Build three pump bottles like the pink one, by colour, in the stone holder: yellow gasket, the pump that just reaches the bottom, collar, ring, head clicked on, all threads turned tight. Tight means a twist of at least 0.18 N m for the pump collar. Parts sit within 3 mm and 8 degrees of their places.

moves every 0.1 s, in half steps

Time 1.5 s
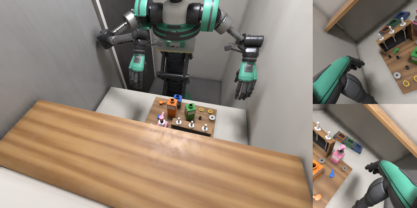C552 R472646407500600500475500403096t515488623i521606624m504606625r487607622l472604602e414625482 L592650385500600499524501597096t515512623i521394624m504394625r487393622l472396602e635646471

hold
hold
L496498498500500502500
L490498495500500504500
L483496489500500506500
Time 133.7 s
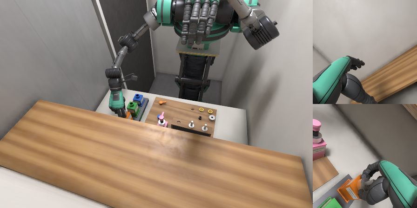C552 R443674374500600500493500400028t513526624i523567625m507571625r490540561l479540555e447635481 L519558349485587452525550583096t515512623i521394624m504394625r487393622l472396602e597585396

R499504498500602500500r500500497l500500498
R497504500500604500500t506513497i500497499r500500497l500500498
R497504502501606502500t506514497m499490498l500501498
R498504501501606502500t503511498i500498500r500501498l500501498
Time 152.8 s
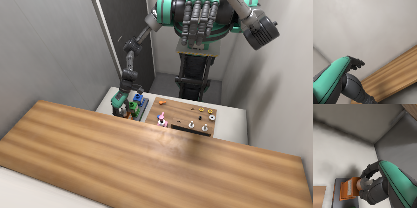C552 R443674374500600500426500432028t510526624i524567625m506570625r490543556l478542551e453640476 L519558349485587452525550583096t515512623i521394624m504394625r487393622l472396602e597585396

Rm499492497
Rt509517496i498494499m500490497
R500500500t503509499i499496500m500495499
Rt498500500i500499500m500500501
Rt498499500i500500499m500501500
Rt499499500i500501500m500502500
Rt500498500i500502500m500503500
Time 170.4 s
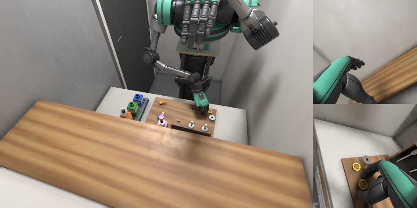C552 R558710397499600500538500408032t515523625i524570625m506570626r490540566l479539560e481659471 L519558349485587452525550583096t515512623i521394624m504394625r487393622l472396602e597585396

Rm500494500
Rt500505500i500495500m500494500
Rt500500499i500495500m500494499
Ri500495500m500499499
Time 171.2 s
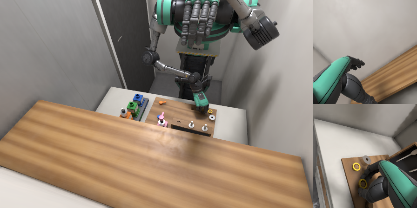C552 R558709398499600500538500408020t515530624i523566625m507564626r490540563l479540558e481659471 L519558349485587452525550583096t515512623i521394624m504394625r487393622l472396602e597585396

R500486500r500500497l500500498
R500478500i500496499r500500497l500500498
R500474500
R500474500t500507498i500497499r500501498l500501498
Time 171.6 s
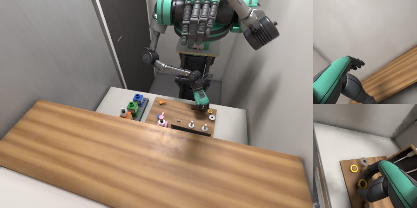C552 R558705397499600500538500408020t515529625i524565625m507564626r490540561l479540555e480658471 L519558349485587452525550583096t515512623i521394624m504394625r487393622l472396602e597585396

R501480502
Rl500501498
Rr499501499
hold
hold
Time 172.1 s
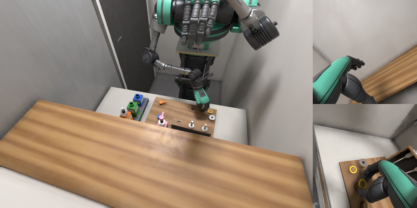C552 R558703398499600500538500408020t515529625i524565625m507564626r490541559l478541553e480658470 L519558349485587452525550583096t515512623i521394624m504394625r487393622l472396602e597585396

R487480499500496500500
R470462499500492500500
R440460498500488500500
R416468499500482500500
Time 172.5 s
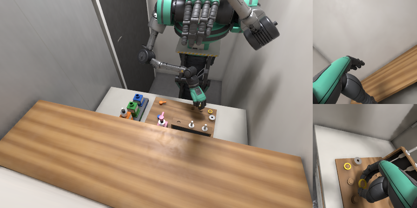C552 R550697397499600500544500410020t515529625i524565625m507564626r490541559l478541553e474655471 L519558349485587452525550583096t515512623i521394624m504394625r487393622l472396602e597585396

R401474499500478500500e412450521
R397474497500476500500
R397474497500476500500
R398472494500476500500
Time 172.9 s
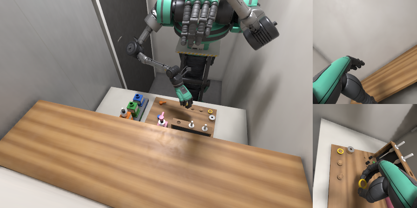C552 R529691397499600499559500419020t515529625i524565625m507564626r490541559l478541553e457644476 L519558349485587452525550583096t515512623i521394624m504394625r487393622l472396602e597586396

R401470489498476501500
R401466482498476501500
R405464479500476500500
R403464481500476500500
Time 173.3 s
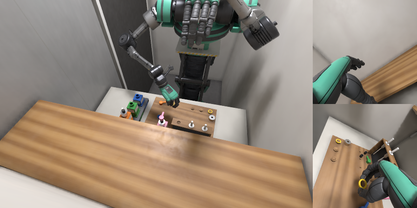C552 R508684393499600498571499430020t515529625i524565625m507564626r490541559l478541553e446633480 L519558349485587452525550583096t515512623i521394624m504394625r487393622l472396602e597586396

R402468486500476500500
R399472493500476500500
R400476500500476500500
R397480507500476500500
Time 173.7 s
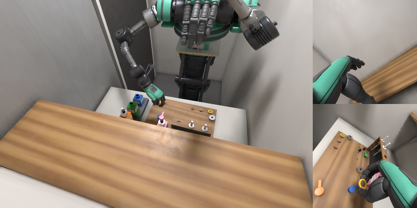C552 R490679392499600497581499441020t515529625i524565625m507564626r490541559l478541553e442626483 L519558349485587452525550583096t515512623i521394624m504394625r487393622l472396602e597586396

R397484510500476500500
R397484510498476501500
R397484510500476503500
R398484508500476503500
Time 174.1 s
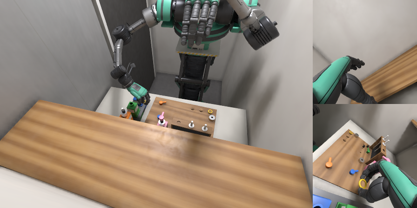C552 R466675394499600496591499458020t515529625i524565625m507564626r490541559l478541553e440622486 L519558349485587452525550583096t515512623i521394624m504394625r487393622l472396602e597586396

R404488509500478500500
R413494508500480500500e500488483
R439512507500486500500
R463524504501492502500t499507498m499495498r500501499
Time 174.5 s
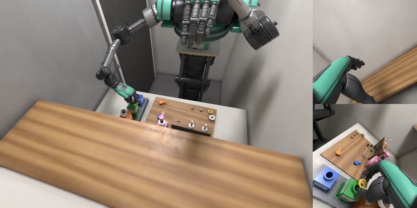C552 R451675395500600496595498468020t515529625i524565625m507564626r490541559l478541553e440621483 L519558349485587452525550583096t515512623i521394624m504394625r487393622l472396602e597585396

R487522502501496502500
R496508501
hold
hold
R503506500
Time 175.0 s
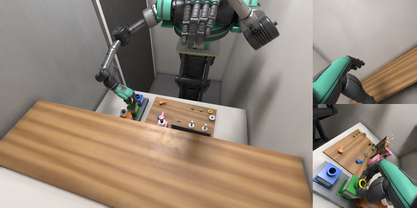C552 R449678396500600496595499470020t514529624i524565625m506563626r490542558l478541553e440622482 L519558349485587452525550583096t515512623i521394624m504394625r487393622l472396602e597585396

R503514500
R501516502
R500512500t500505499m500497499
Rt500502500i500499500m500499500
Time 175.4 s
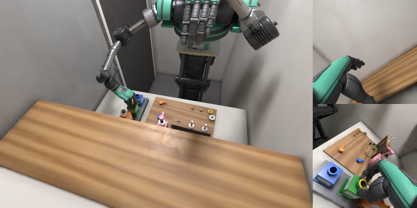C552 R449680396500600496595499470020t514529624i524565625m506563626r490542558l478541553e441623482 L519558349485587452525550583096t515512623i521394624m504394625r487393622l472396602e597585396

Rt500499500i500501500m500501500
Rt500499500i500502500m500502500
Rt500498500i500503500m500502500
Rt500498500i500503500m500503500
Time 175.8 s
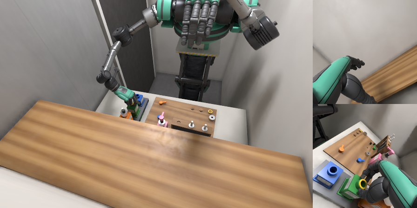C552 R449681396500600496595499470024t514527625i524567625m506565626r490542558l478541553e441623482 L519558349485587452525550583096t515512623i521394624m504394625r487393622l472396602e597585396

Rt500495500i500505500m500506500r500500501l500500501
Rt501496500i500503500r500499504l500499503
Rr500499505l500499504
Rm500501499r500500503l501499504
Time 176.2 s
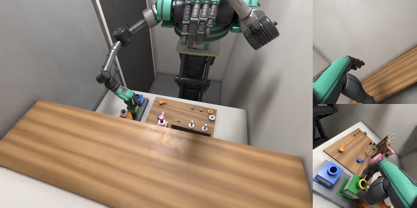C552 R449681396500600496595499470033t515523625i524571625m506571626r490541562l478540556e441623482 L519558349485587452525550583096t515512623i521394624m504394625r487393622l472396602e597585396

R500494500t500505500i500498500m500496499r500499505l501499504
R504474499t500506500i500495500m500494500
R511450495500502500500t500506500
R534438483500508500500t500505500i500495500m500495500
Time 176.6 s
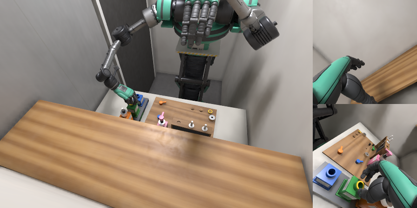C552 R450676395500600496595499470023t515528625i524567625m506566626r490540566l479539560e440621482 L519558349485587452525550583096t515512623i521394624m504394625r487393622l472396602e597585396

R558436468500514500500i500495500m500496500
R579440459500516500500t500503499i500499500m500498499r500500499
R585444454500518500500t500506498i499497499m500496498r500500497l500500498
R587448453502518499500t500501500i500499500m501499500r500500499l500501500
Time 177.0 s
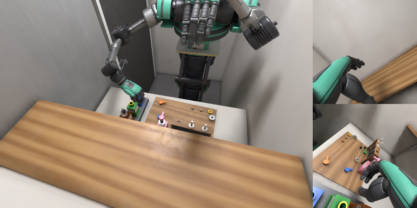C552 R464664388499600497591500459015t515533624i524563625m506562625r490540565l479539559e441620479 L519558349485587452525550583096t515512623i521394624m504394625r487393622l472396602e597585396

R585450454502520499500r500500501l500500501e511492460
R589460452500520500500m500501501l500500501e515494455
R593474451500520500500t500499500e521500451
R597488451502520499500e528508446
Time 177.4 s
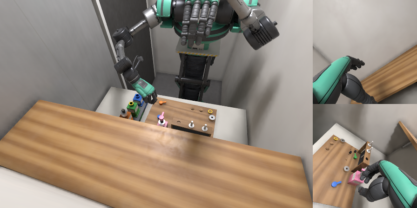C552 R480656379499600498586500448015t515532624i524562625m506562625r490540566l478539560e444619469 L519558349486587452525550583096t515512623i521394624m504394625r487393622l472396602e597585396

R596494449500520500500e534508444
R596500449500520500500e538508443
R598500448500520500500e543504443
R597500451500520500500
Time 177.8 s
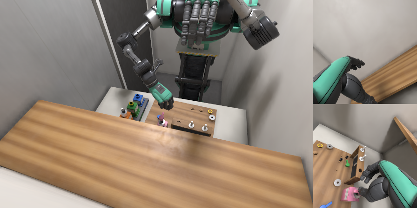C552 R503655367499600499576500435015t515532624i524562625m506562625r490540566l478539560e452621457 L519558349486587452525550583096t515512623i521394624m504394625r487393622l472396602e597585396

R596498449499520498500
R596500449499520498500
R596500449500520500500
R596502449500518500500
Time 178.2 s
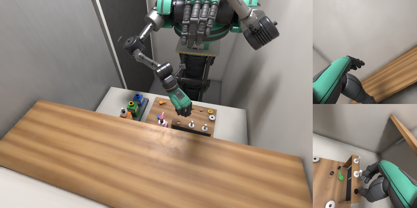C552 R523655356499600500566500425015t515532624i524562625m506562625r490540566l478539560e465621445 L519558349486587452525550583096t515512623i521394624m504394625r487393622l472396602e597585396

R596500449500518500500
R592502450500518500500
R584506455499516498500e573484458
R560518467499512498500
